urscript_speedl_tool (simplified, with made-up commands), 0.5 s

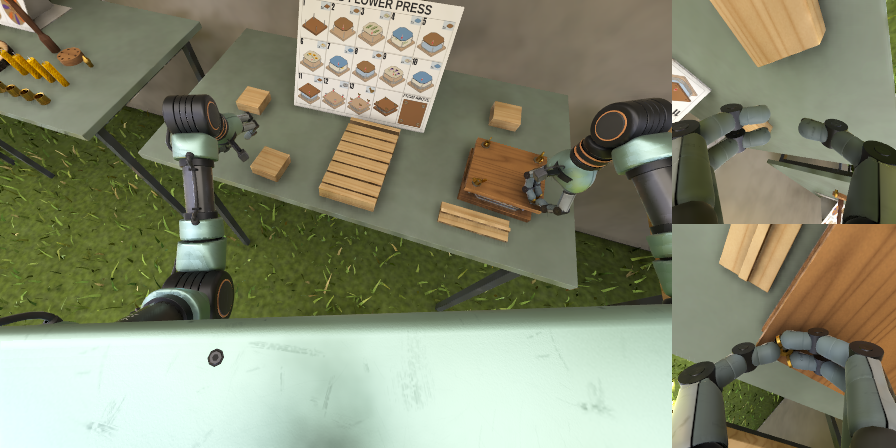R 472 549 337, 0 100 0, -23 0 97, 4, tips 0 -12 129, 12 6 129, -12 12 131. L -251 527 511, -1 82 58, -80 34 -50, 24, tips 0 22 129, 12 -20 131, -12 -20 130. Base. Camera 613, 0 89 45, 100 0 0

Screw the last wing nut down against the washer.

right: speedl(in_tool([0.001, 0.000, 0.000, 0.00, 0.01, 2.11]), a=5)
right: rq_move(255)
right: set_thumb([0.000, -0.004, 0.002])
right: set_index([0.000, 0.002, 0.002])
right: set_middle([0.000, 0.005, 0.002])
left: speedl(in_tool([0.000, 0.000, 0.000, 0.00, 0.00, 0.00]), a=5)
left: rq_move(205)
left: set_thumb([0.000, 0.000, 0.000])
left: set_index([0.000, 0.000, 0.000])
left: set_middle([0.000, 0.000, 0.000])
set_base([0.000, 0.000, 0.000])
